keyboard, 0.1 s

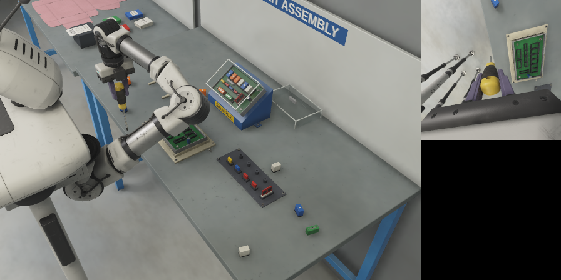R -311 823 1126, 1 100 -1, 84 0 55, 31. Base. Camera 1044, -1 68 74, 100 1 0

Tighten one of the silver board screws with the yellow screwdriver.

> d7 r3 s2 q5 x10
